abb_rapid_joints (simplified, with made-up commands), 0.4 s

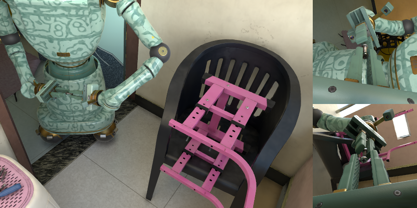R joints -7 8 -24 92 -65 63 -151, 338 18 611, 45 85 26, 89 -44 -11, 20. L joints 58 43 -82 95 153 -69 150, 357 54 621, -48 -84 -26, -55 6 83, 9. Torso joints 124. Camera 1250 246 1389, -72 15 -67, 12 99 10
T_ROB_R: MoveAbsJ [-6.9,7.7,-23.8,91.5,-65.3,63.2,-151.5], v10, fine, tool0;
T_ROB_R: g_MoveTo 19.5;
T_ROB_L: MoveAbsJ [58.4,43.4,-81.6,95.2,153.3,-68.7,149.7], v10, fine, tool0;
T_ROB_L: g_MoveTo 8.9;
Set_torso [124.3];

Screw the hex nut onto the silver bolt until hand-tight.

T_ROB_R: MoveAbsJ [-6.8,7.7,-23.9,91.5,-65.2,63.1,-151.4], v10, fine, tool0;
T_ROB_R: g_MoveTo 18.0;
T_ROB_L: MoveAbsJ [58.3,43.4,-81.5,95.2,153.3,-68.8,149.5], v10, fine, tool0;
T_ROB_L: g_MoveTo 6.1;
